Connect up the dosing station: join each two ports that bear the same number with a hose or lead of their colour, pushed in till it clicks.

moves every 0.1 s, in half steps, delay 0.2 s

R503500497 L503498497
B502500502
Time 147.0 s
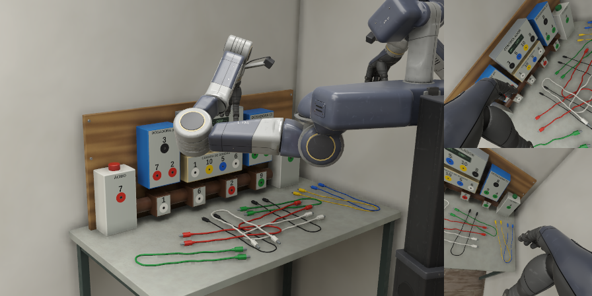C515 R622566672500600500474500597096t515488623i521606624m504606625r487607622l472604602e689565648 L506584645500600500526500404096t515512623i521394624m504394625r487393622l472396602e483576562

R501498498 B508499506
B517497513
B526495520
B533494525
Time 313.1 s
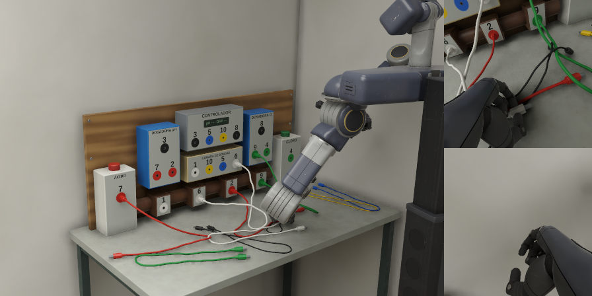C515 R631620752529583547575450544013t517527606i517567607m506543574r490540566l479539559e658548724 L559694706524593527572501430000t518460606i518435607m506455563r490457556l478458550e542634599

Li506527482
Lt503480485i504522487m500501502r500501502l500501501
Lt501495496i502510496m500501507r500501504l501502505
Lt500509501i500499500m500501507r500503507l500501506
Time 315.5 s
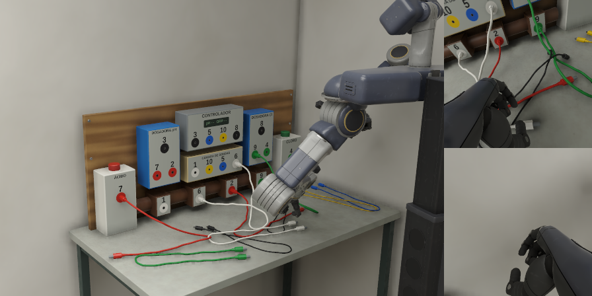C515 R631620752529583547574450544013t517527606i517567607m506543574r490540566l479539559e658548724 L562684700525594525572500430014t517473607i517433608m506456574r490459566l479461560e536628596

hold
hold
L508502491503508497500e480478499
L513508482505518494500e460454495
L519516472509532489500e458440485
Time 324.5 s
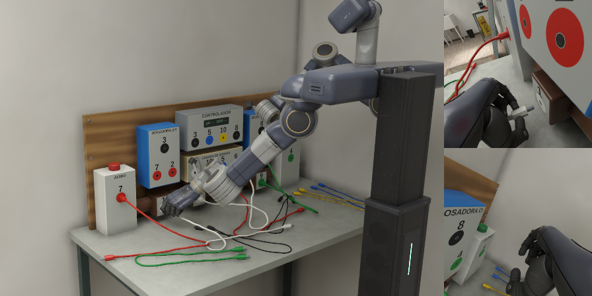C515 R560620754514583553558450564013t517527606i517567607m506543574r490540566l479539559e593548735 L454685698469590531579506560003t519466606i518442609m507454562r490456555l478458550e502631622

L498498506
L498498506
L498496506
L499496504
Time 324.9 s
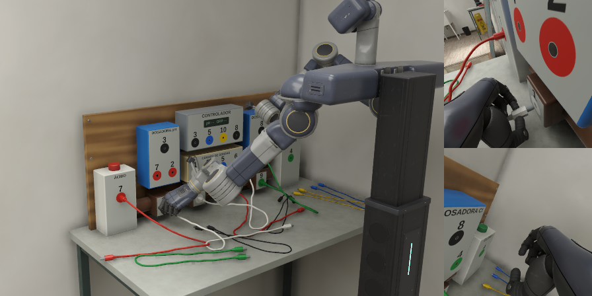C515 R560620754514583553559450564013t517527606i517567607m506543574r490540566l479539559e593548735 L453684700470590532580505560003t519467606i518442609m507454562r490456555l478458550e502631623

L496498505
L494498508
L494496510t501484492i504518489m500501501l500500501
L492498512t503481490i505520486r500500501
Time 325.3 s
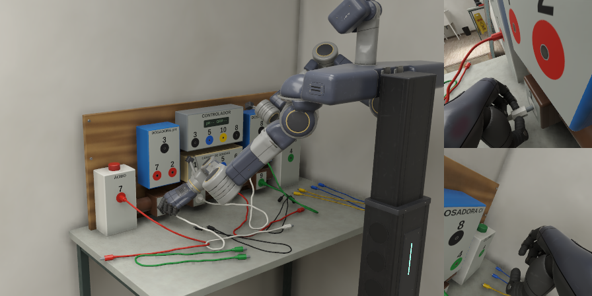C515 R560620753514583553559450563013t517527606i517567607m506543574r490540566l479539559e593548735 L452684700470590532580505560003t518466606i518442609m507454562r490456555l478458550e501630624

L492498512t504478487i506523483
Lt505476485i506525481
Lt507473482i507527478
Lt507471480i507528476
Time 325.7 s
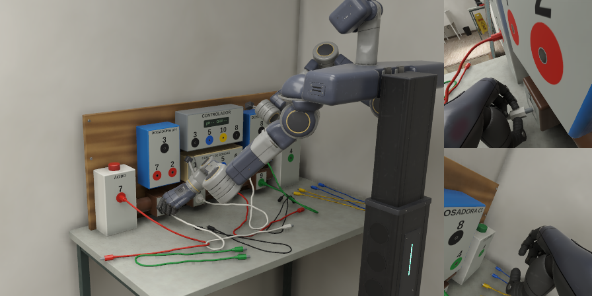C515 R560620753514583553558450564013t517527606i517567607m506543574r490540566l479539559e593548735 L451684700470590532579505561002t515466606i518442608m507455563r490456556l478458551e501630625

hold
L503496505
L510496498
L515496492
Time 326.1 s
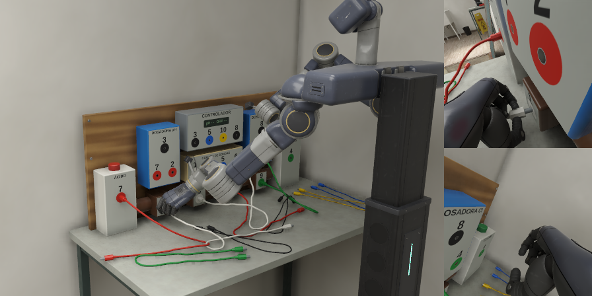C515 R560620753514583553558450563013t517527606i517567607m506543574r490540566l479539559e593548735 L451684700469590532579505561001t515465605i518442608m507455563r490456556l478458551e501630624

L517498486e499502486
L518498479t506476484i506526481m500500499r500500499
L518496479t506480488i505523485m500499498r500499498l500499499
L513498485t505483491i504519488
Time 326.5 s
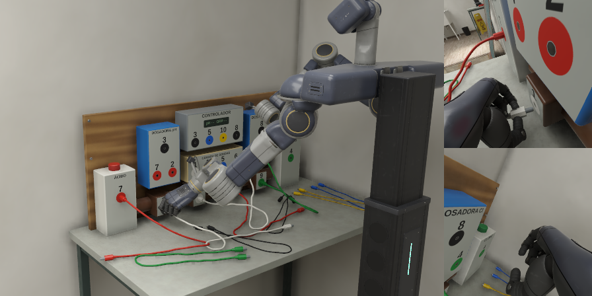C515 R560620754514584553559450563013t517527606i517567607m506543574r490540566l479539559e593548735 L454684698469590532580505560002t516465606i519442608m507455563r490456556l478458551e502631621

Lt503486493i503516490r500500499l500500499
Ll501501500
Lm500501501r500501501l501501501
hold
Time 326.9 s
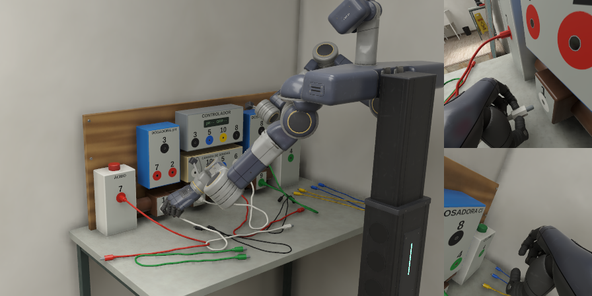C515 R560620754514583553559450563013t517527606i517567607m506543574r490540566l479539559e593548735 L456684696470590532580505560003t519466606i519442608m507454561r490456554l477457550e502632619

hold
hold
L503498497
hold
L501498498
